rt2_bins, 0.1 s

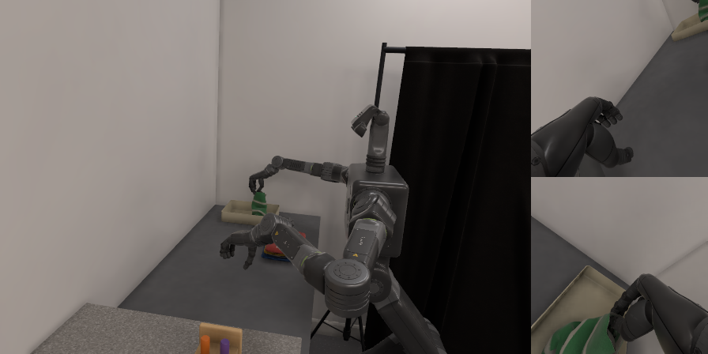R 535 -648 150, 15 -1 -99, 99 -4 15, 0, tips 15 27 123, 20 40 122, 6 41 122, -12 47 122, -28 49 110. L 413 211 193, 22 -12 -97, -84 49 -26, 52, tips 15 -13 124, 21 -81 125, 4 -81 125, -13 -81 122, -27 -83 109. Base. Camera 178 1270 760, 15 -96 -26, -98 -17 6

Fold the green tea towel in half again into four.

0 132 128 123 127 125 125 255 128 128 128 128 128 128 128 128 128 128 128 128 128 128 128 128 128 128 128 128 128 116 128 128 128 128 128 128 128 128 128 128 128 128 128 128 128 128 128 128
